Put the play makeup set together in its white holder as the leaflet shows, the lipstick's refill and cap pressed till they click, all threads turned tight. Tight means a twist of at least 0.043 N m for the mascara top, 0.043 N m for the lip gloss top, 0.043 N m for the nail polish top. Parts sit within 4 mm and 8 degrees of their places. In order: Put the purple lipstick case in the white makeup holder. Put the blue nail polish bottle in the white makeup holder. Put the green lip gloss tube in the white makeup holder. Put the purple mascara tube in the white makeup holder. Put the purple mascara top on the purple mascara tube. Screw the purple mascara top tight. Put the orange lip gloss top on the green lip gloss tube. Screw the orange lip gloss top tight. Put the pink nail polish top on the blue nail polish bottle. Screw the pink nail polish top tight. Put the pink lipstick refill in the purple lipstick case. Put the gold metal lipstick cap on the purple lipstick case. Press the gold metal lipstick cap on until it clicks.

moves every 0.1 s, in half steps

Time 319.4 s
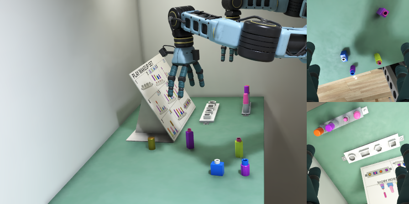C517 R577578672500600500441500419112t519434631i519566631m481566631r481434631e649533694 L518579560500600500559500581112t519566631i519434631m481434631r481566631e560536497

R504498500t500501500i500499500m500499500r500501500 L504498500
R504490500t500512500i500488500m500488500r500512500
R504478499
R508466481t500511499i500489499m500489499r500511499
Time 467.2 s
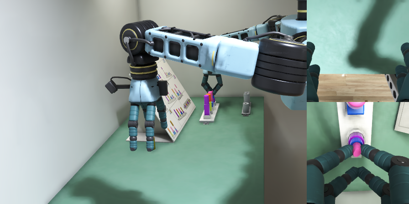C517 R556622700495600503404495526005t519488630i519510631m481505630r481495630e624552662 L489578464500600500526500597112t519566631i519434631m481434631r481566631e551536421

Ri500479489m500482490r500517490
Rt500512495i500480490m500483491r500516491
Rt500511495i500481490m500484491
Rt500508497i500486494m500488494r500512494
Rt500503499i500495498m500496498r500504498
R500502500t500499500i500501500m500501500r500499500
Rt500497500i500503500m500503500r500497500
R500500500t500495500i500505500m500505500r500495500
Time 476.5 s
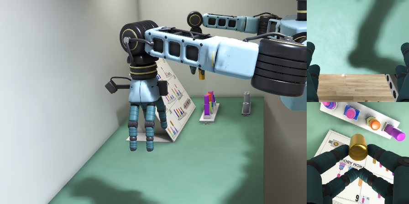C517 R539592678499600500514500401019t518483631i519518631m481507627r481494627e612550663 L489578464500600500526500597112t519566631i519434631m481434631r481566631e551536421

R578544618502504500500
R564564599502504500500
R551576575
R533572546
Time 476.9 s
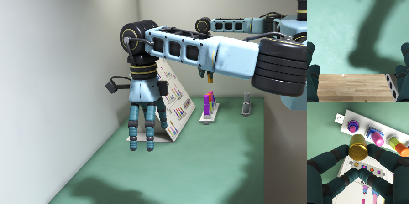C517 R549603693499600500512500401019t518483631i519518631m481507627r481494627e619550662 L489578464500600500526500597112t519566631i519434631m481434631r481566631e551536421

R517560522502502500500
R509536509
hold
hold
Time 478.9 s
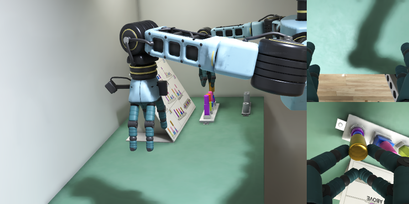C517 R550613696500600498511499401019t518483631i519518631m481507627r481494627e619551662 L489579464500600500526500597112t519566631i519434631m481434631r481566631e551536421

R502534498
R502536498
R502532500
R502524500
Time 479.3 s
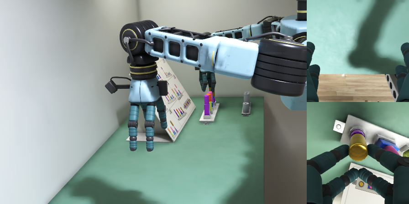C517 R550618696500600498511499401019t518483631i519518631m481507627r481494627e618552662 L489578464500600500526500597112t519566631i519434631m481434631r481566631e551536421

R502516498
hold
R500502498
hold
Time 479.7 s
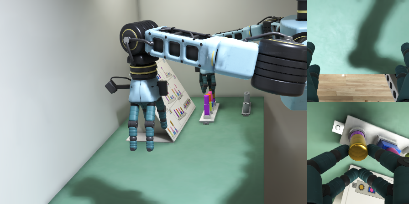C517 R550620695500600498511499401019t518483631i519518631m481507627r481494627e618553662 L489578464500600500526500597112t519566631i519434631m481434631r481566631e551536421

hold
hold
R502496498t500505498i500490496m500498499r500502499
R502494498t500499500i500499500m500501500r500501500
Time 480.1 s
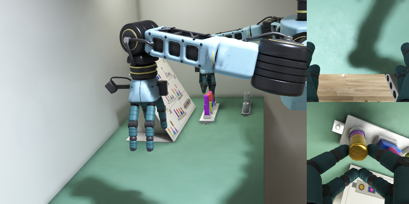C517 R550620695500600499511499401019t518483631i519518631m481507627r481494627e618553662 L489579464500600500526500597112t519566631i519434631m481434631r481566631e551536421

R502486498t500498500i500502500m500502500r500498500
R502476500502500500500t500496500i500504500m500504500r500496500
R502468500t500495500i500506500m500508502r500489502
R502464498502500498500i500504500m500511503r500487503
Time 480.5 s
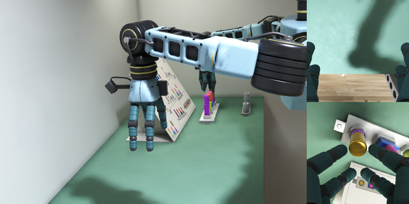C517 R550616696500600499511499401029t518478631i519523631m481513628r481488628e619552662 L489578464500600500526500597112t519566631i519434631m481434631r481566631e551536421

Rt500498500i500502500m500510503r500488503
R500484498m500508502r500492502
Rr500495501
Rm500503501r500497501
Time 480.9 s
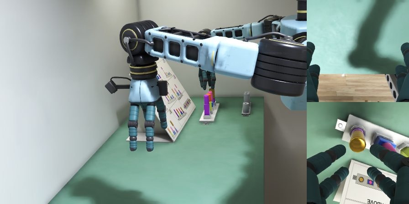C517 R550614695500600500511500401031t518476631i519524631m481522631r481478631e619552662 L489579464500600500526500597112t519566631i519434631m481434631r481566631e551536421

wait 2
R502500500502500502500t500504500i500494499m500496500r500505500
Rm500495500r500505500
R502502500t500504500i500494500m500495500r500505500
Rt500504500i500495500m500495500r500505500
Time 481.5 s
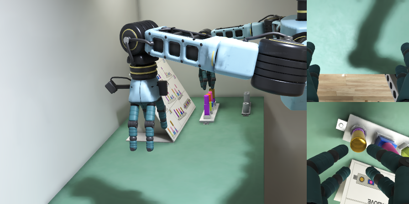C517 R550614696499600500511500401022t518480631i519519631m481519631r481481631e619552662 L489578464500600500526500597112t519566631i519434631m481434631r481566631e551536421

R502502498t500504500i500496500m500495500r500505500
R502502498t500504500i500495500m500495500r500505500
R502504498t500504500i500495500m500495500r500505500
R502506498t500504500i500495500m500495500r500505500
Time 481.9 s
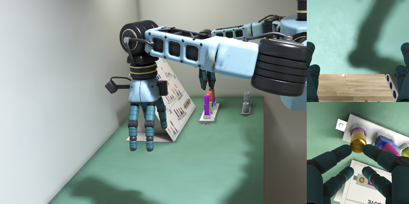C517 R550615696499600500511500401012t518485631i519513631m481513631r481487631e619552662 L489579464500600500526500597112t519566631i519434631m481434631r481566631e551536421

R502510498t500504500i500495500m500495500r500505500
R502516498t500504500i500495500m500495500r500505500
R502520500t500504500i500501500m500495500r500505500
R502526500t500499500m500495500r500505500
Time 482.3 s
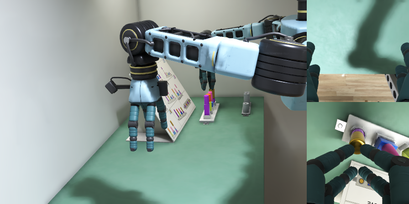C517 R550615695499600501511501401006t518488631i519511631m481508631r481492631e619552662 L489579464500600500526500597112t519566631i519434631m481434631r481566631e551536421

R500530502t500505498i500491496m500493496r500507496
R502530500r500507496
R502530502
R502528502m500494497
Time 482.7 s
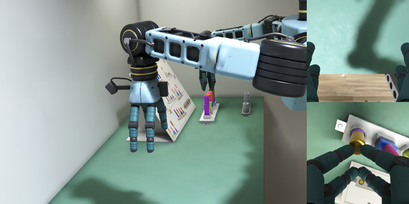C517 R550616695500600502511502401007t518488630i519511630m481506630r481494630e618552662 L489579463500600500526500597112t519566631i519434631m481434631r481566631e550536421

R502516502
R502504502
R502502502
R502500502
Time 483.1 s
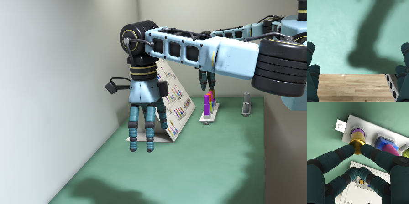C517 R550616695500600501511501401007t519488630i519511631m481506630r481494630e618552662 L489579464500600500526500597112t519566631i519434631m481434631r481566631e550536421

hold
hold
hold
Rt500503498i500492497m500496498r500503498
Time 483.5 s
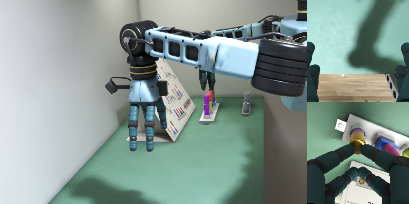C517 R550616695500600501511501401007t519488631i519511631m481506630r481494630e619552662 L489579464500600500526500597112t519566631i519434631m481434631r481566631e551536421

R502500500t500497500i500501499m500505500r500495500
Rt500490500i500510500m500514501r500485501
R502498500t500488501i500513501m500517501r500483501
Ri500513501
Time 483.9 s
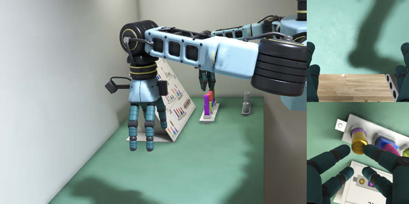C517 R550616696500600500511500401021t519480631i519517631m481517631r481483631e619552662 L488578464500600500526500597112t519566631i519434631m481434631r481566631e551536421

R502500498i500510500
R502506498i500504500
R502512498i500501500
R502516498i500499500
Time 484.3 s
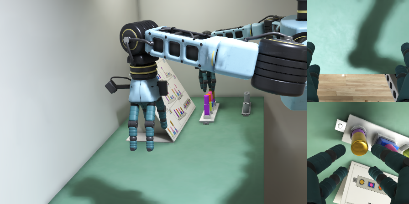C517 R550617696499600500511500401033t519476631i519525631m481524631r481476631e619552662 L489578464500600500526500597112t519566631i519434631m481434631r481566631e551536421

R502516500
Ri500499500
hold
hold
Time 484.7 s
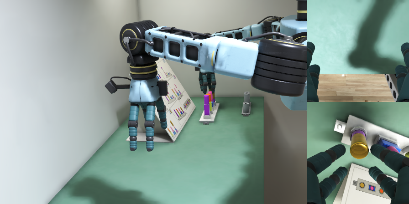C517 R550619696499600500511500401032t519476631i519525631m481524631r481476631e619553662 L489578464500600500526500597112t519566631i519434631m481434631r481566631e551536421

R502500498
hold
hold
R500502498t500511500i500490500m500490500r500511500
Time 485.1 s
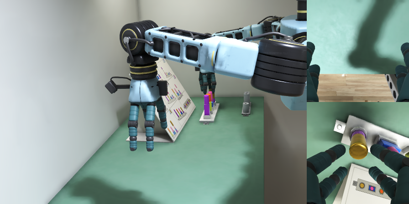C517 R550619696499600500511500401032t519476631i519524631m481524631r481476631e619553662 L489578464500600500526500597112t519566631i519434631m481434631r481566631e551536421

Rt500512500i500488500m500488500r500512500
R500502498t500511500i500488500m500489500r500511500
R500502498t500502498i500495498m500498498r500503498
Rt500505496i500489494m500495496r500506496
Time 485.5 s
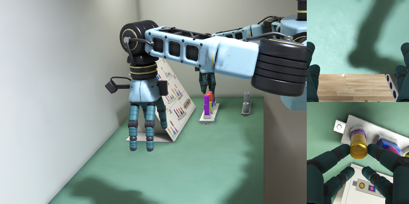C517 R550619695499600500511501401020t519483632i519519632m481513631r481487631e619553662 L489578464500600500526500597112t519566631i519434631m481434631r481566631e551536421

Rt500509495i500483492m500490495r500510494
R502498500i500485494m500491496
R502492498t500511496i500484494m500492497r500507497
R502488498m500495498
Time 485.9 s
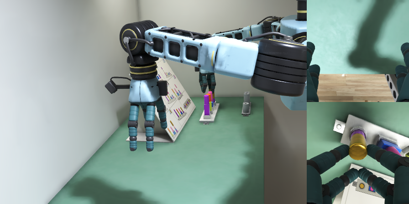C517 R550619695499600500511500401019t519483630i519518630m481507627r481494626e619553662 L489579464500600500526500597112t519566631i519434631m481434631r481566631e551536421

R502486498
hold
hold
hold
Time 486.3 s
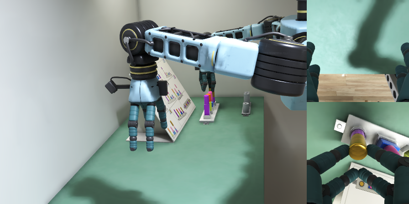C517 R550618695499600500511500401019t519483630i519518630m481507627r481494627e619552662 L489578464500600500526500597112t519566631i519434631m481434631r481566631e551536421

hold
R500506498
R500512498
R502512498
R502508500
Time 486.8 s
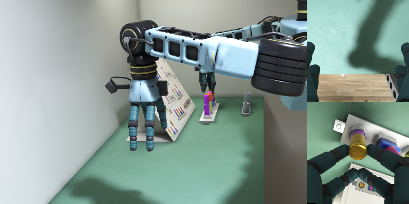C517 R550619695499600500511500401019t519483630i519518630m481507627r481494627e619553662 L489578464500600500526500597112t519566631i519434631m481434631r481566631e551536421

hold
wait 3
R502498498t500508498i500488496m500497499r500503499
R502496498t500503500i500496499m500499500r500501500
R502490498t500499500i500501500m500501500r500499500
